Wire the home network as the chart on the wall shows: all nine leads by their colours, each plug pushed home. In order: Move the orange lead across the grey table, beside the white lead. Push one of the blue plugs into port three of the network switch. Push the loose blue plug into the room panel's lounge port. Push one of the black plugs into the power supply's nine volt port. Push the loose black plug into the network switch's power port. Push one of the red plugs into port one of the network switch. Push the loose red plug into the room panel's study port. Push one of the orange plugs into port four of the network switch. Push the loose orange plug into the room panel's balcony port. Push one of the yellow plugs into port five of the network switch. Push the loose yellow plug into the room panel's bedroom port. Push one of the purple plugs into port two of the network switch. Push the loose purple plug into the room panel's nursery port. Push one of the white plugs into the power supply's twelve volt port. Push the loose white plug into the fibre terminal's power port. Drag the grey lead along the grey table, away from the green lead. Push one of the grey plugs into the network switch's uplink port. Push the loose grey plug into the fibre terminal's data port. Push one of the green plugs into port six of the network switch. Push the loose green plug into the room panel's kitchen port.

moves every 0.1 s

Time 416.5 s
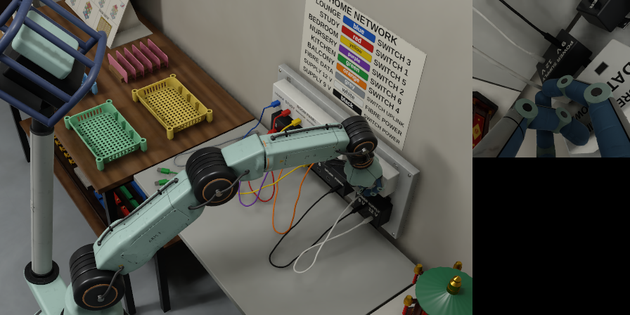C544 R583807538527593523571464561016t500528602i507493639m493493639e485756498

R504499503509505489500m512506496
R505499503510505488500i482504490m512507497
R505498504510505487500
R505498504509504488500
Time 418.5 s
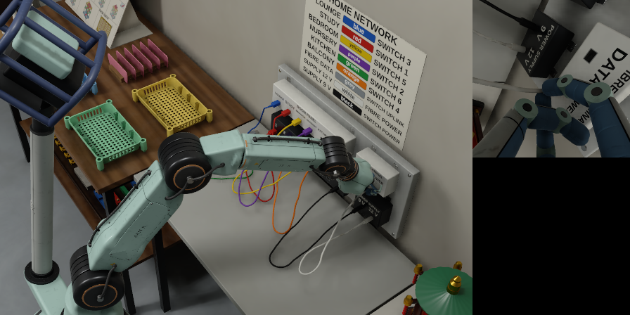C544 R584807538550579535564439546016t500528602i508494639m492495640e471742494

R495500496
R496500497
hold
hold
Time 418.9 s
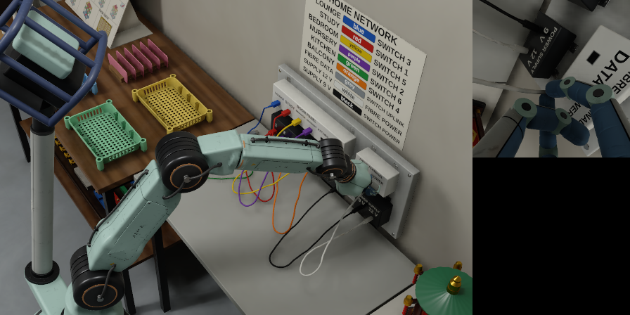C544 R583807538550579536564438546014t500528602i507498640m492499642e469741493

hold
hold
hold
hold
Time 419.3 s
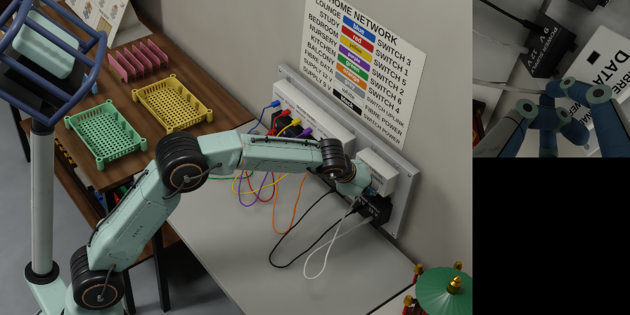C544 R582807538550579536564438546014t500528602i507498640m491499642e469741493

Ri504503502m494504501
Ri512507500m490506499
Ri511506499m489506499
Ri512507500m488507500
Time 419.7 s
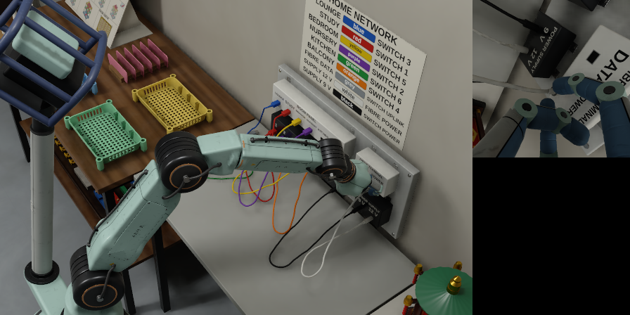C544 R582807538550579536564438546026t500528602i516503640m483504641e469741493

Ri507507504m494506503
Ri502506506m499505505
Ri499504505m502503504
Rm503501502
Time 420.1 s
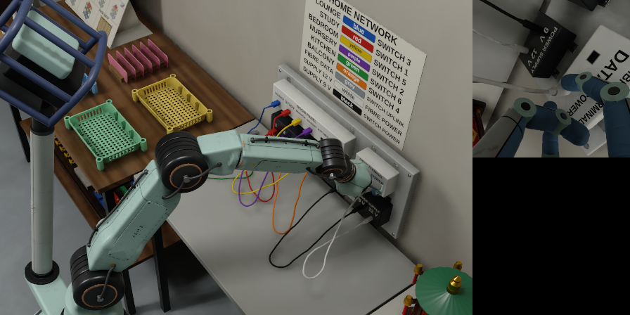C544 R582807538550579536564438546033t500528602i520510646m480510646e469741493

Ri498501501
hold
hold
R494492497
R485485494
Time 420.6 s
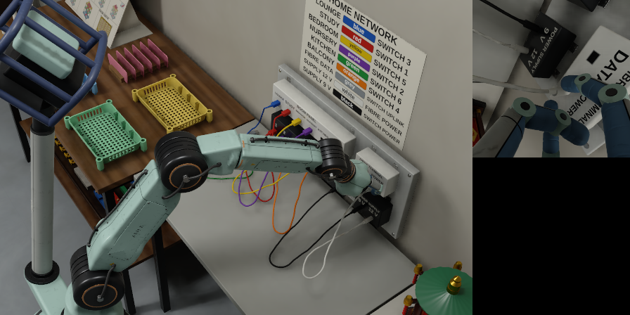C544 R582806537550579536564438546031t500528602i518510646m481510646e468740493

R472480494
R461480497499502501500
R452485506498505503500
R446491514496508506500
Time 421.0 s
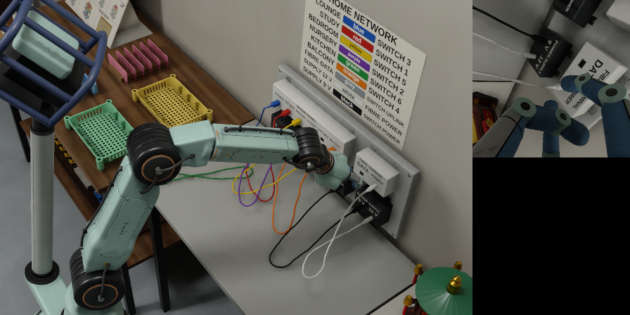C544 R568799536551579534566439544031t500528602i518510646m481510646e453731490

R445495521495511510500
R447497525493513513500
R449496527492515517500
R451495529492516520500
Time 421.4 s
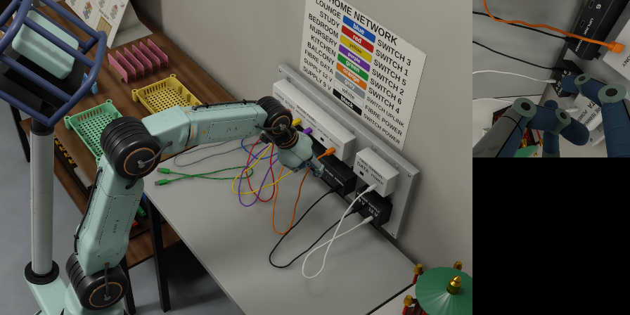C544 R542797546540590517583457534031t500528602i518510646m481510646e444728491

R453496531492516522500
R455498531493517523500
R457500531496517522500
R455502533498517520500
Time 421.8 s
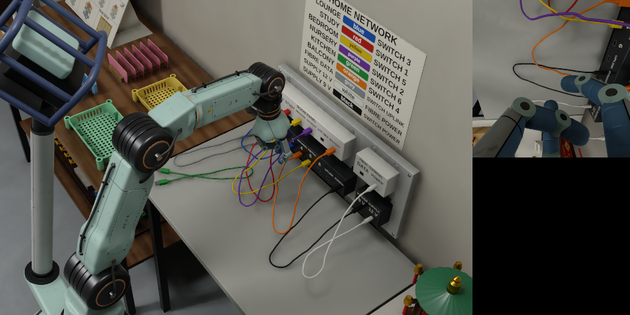C544 R521795558511599502598489514031t500529602i518510646m481510646e450732500

R454505534499518513500
R451508535500519505500
R451511535500518501500
R453512534500518501500
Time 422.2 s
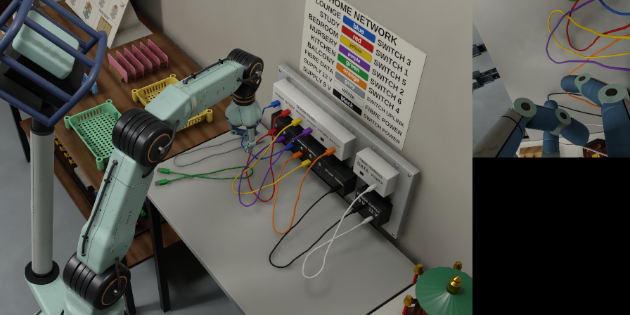C544 R503798571501600500599499490031t500528602i518510646m481510646e448733505

R455515535501518501500
R454517536501519501500
R455519535501518500500
R456522534501518500500
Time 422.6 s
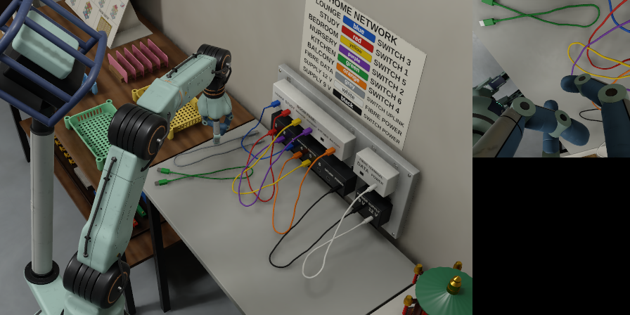C544 R480806588501600499592499460031t500528602i518510646m481510646e445735511

R458527533501517501500
R461531531501515501500
R465536528502514502500
R469541526504512504500
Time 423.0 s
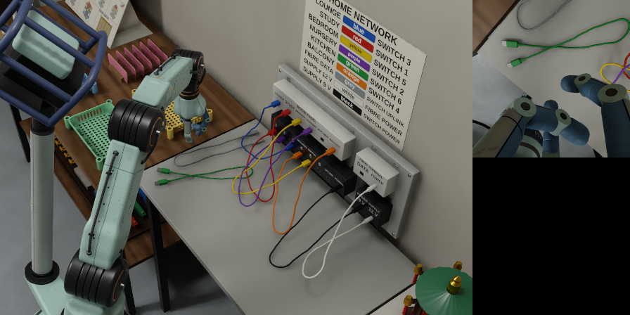C544 R463820602499600500579501439031t500528602i518510646m481510646e442739521

R473545523504510505500
R475548520504508504500
R480544517503505502500
R485537512502503502500
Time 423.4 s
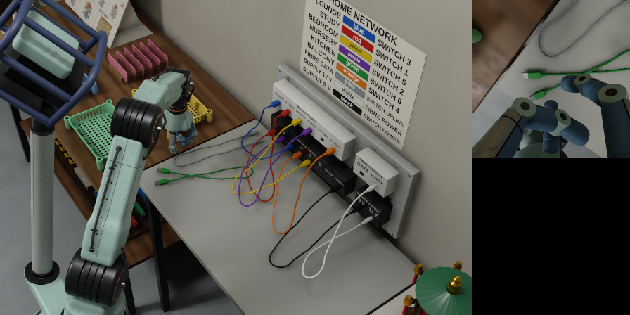C544 R452839612495600505571507430031t500528602i518510646m481510646e441745530

R491529508
R495521504
R498511501
hold
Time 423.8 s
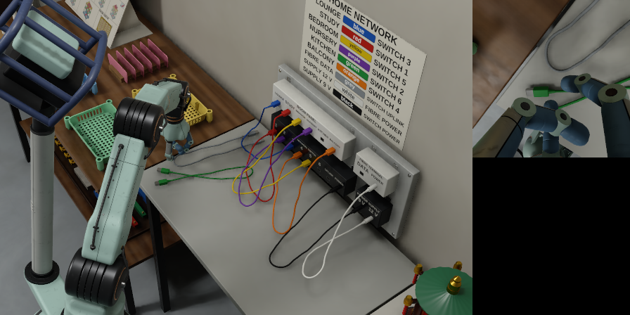C544 R449849614494600506570509430031t500528602i518510646m481510646e441749534

hold
hold
R500500500500495500500
R500501500500490500500
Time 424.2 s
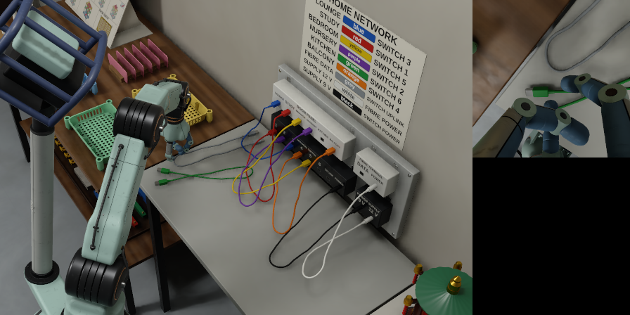C544 R449849614493600506573509432031t500528602i518510646m481510646e441749534

R500502501500486500500
R500502501500483500500
R501502500500482500500
R501501500500482500500
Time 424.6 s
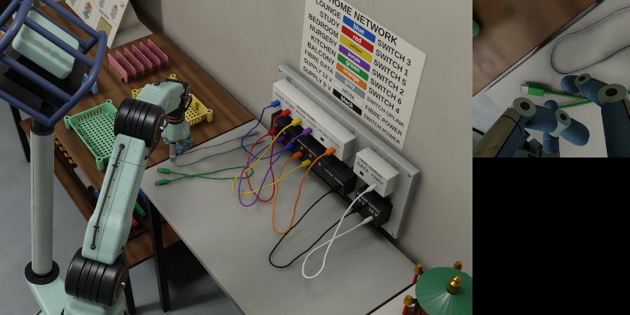C544 R449850614492600505587509451031t500529602i518510646m481510646e442750535

R500501500500482500500
R500502500500482500500
R500502500500482500500
R500502500500482500500
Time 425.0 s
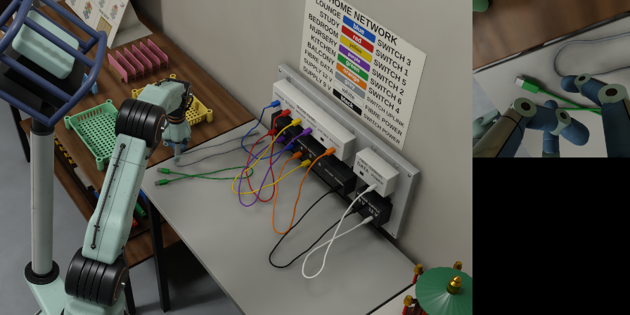C544 R450850614491600502597509477031t500528602i518510646m481510646e442751536

R500502500500482500500
R500502501500482500500
R500502501500482500500
R500502500500482500500
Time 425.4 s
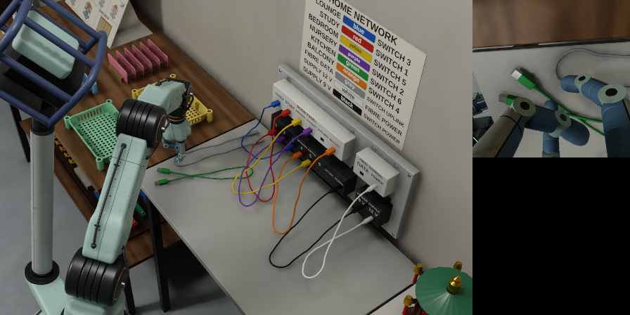C544 R450851614491600500600509504031t500528602i518510646m481510646e442752537

R500501500500482500500
R500501500500482500500
R500502501500482500500
R500502501500482500500
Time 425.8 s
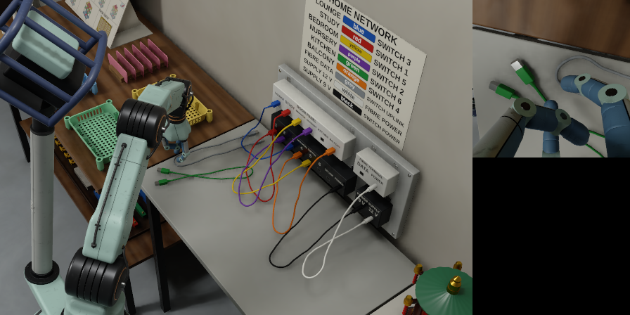C544 R450852614491600498594509532031t500528602i518510646m481510646e442754539

R500502500500482500500
R500502500500481500500
R500502500500481500500
R499502500500482500500
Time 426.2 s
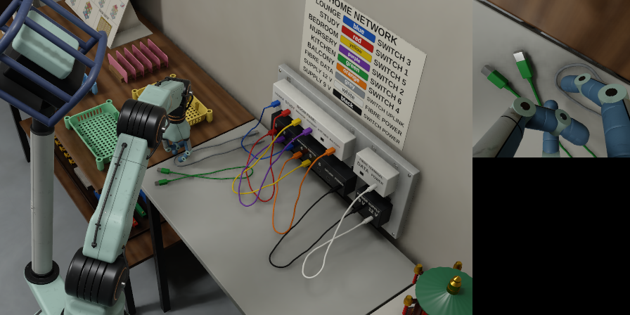C544 R450853614492600495582509557031t500528602i518510646m481510646e442755540

R499501500500482500500
R500501501500482499500
R500502501500482499500
R500502500500482500500
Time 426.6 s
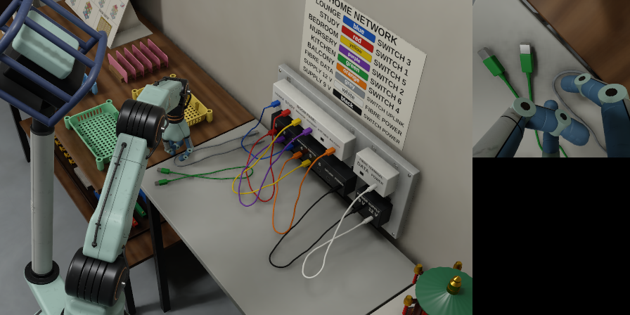C544 R449853615495600494563508577031t500528602i518510646m481510646e441756541

R500502500500482500500
R500502500500482500500
R500502500500482500500
R500502500500482500500
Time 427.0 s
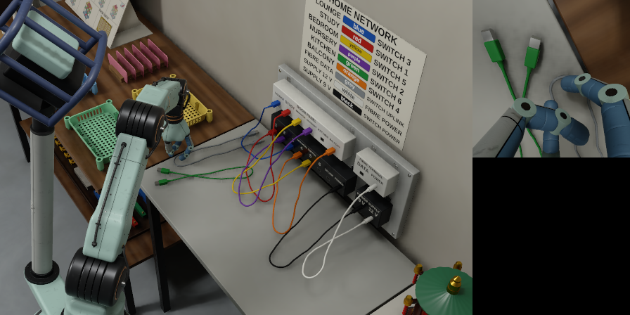C544 R449854614497600493539508592031t500528602i518510646m481510646e441756541

R500501500500482500500
R500501500500482500500
R500502500500482500500
R500502501500482500500
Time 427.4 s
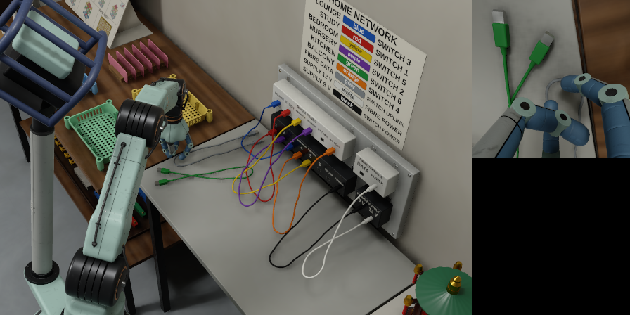C544 R450855614499600492516508598031t500529602i518510646m481510646e440756542

R499502501500482500500
R499501500500482500500
R500501500500482500500
R500502500500482500500
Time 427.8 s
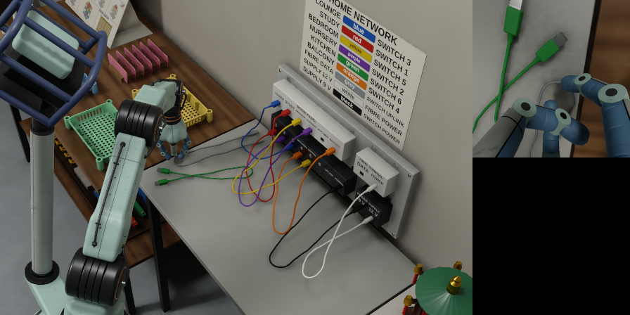C544 R450855615501600492485508599031t500528602i518510646m481510646e440757542

R500502500500482500500
R500502500500482500500
R500504500500482500500
R500507500500484500500
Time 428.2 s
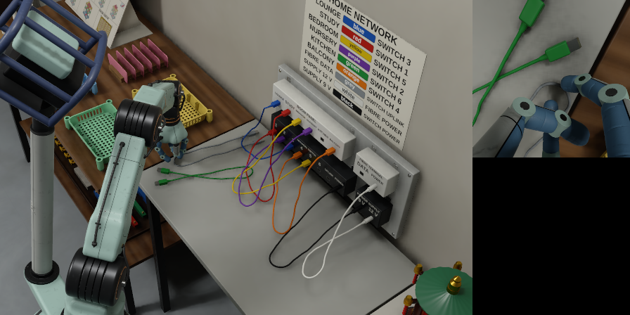C544 R450857615503600493459508591031t500528602i518510646m481510646e439757542

R500510500500490500500
R500512500
R500509500
hold
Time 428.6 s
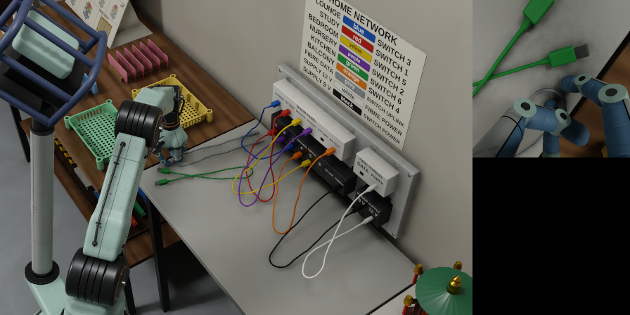C544 R449861615504600493451508587031t500528602i518510646m482510646e439758544

Ri500500501m500501501
hold
Ri500501502m501502502
R500502500
R500503500m501503502
Ri500502501
hold
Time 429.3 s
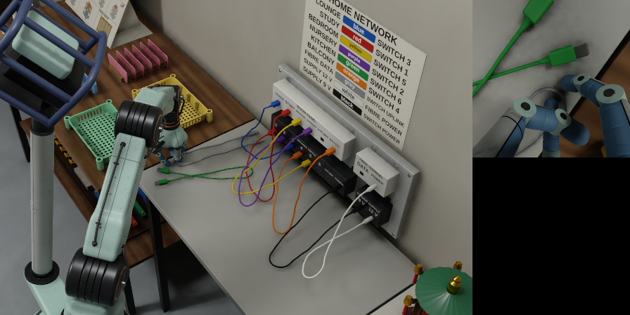C544 R450860615504600493451508587030t500528602i518510647m483510648e439758543

hold
Ri483490494m518490492
Ri482490493m519489491
Ri485491494m516490492
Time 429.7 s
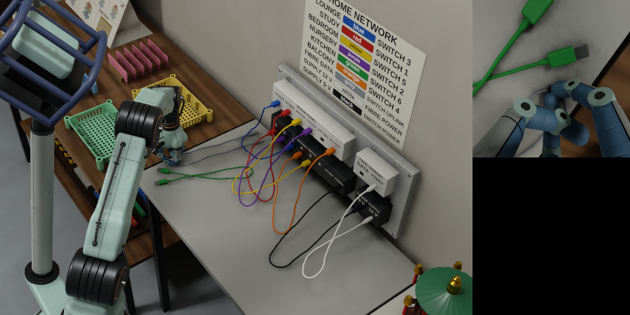C544 R449861615504600493451508587014t500528602i508504644m494504643e439758544

Ri491495496m508495495
hold
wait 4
Ri486495489m515495488
hold
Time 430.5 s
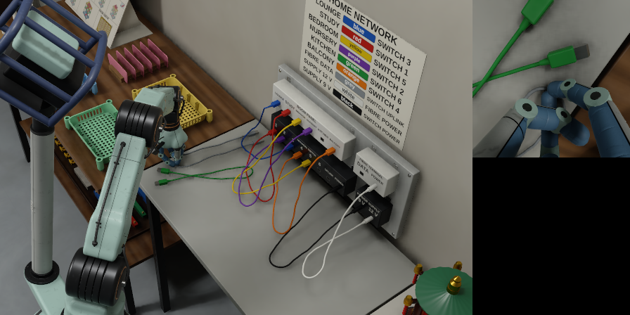C544 R449861615504600493451508587011t500528602i506500643m495500642e439758544

Ri486495489m515495488
Ri485497488m515497487
Rm515497487
Ri484498488
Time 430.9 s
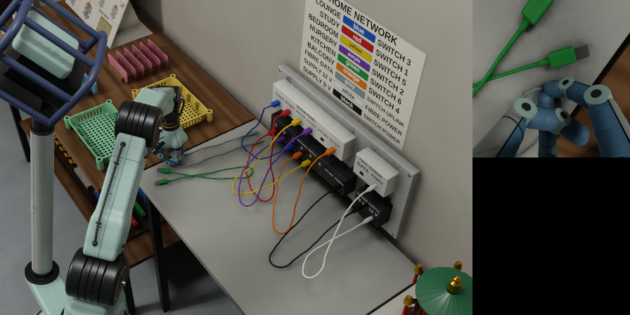C544 R449861615504600493451508587012t500528602i506497641m495496639e439758544

Ri484498487m516497486
Ri483498487
Ri483498487
Ri482498487
Ri482498486
hold
Ri498508504m501507505
Ri508514508m491514509
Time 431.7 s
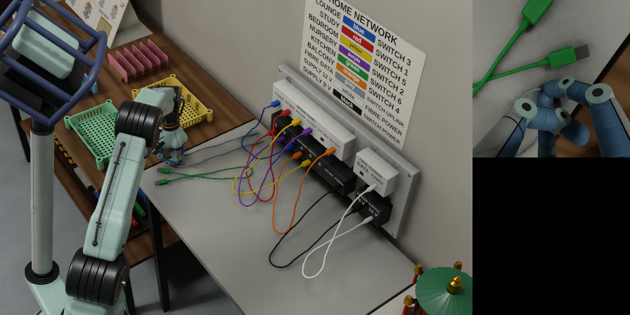C544 R449861615504600493451508587012t500528602i507498641m494498639e439758544

Rm491513509
hold
Ri507505503
Ri509505504m494504503
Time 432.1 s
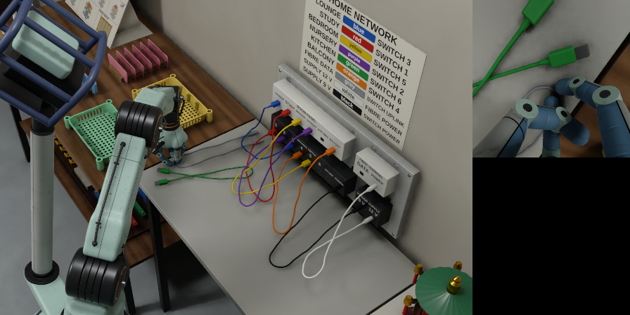C544 R450861615504600493451508587023t500528602i513508645m487507645e439758544

Ri511506505m492506504
R500502500i512507505m490507505
Ri512507504m490506504
hold
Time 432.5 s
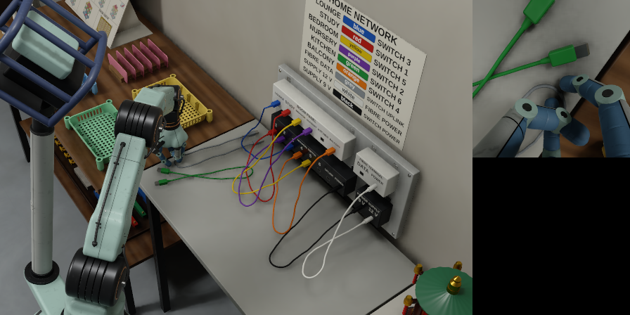C544 R450860615504600493451508587029t500528602i517510648m484510648e439758543

Ri508505502m492504502
hold
hold
R499505501494499497500
R498506502489499494500
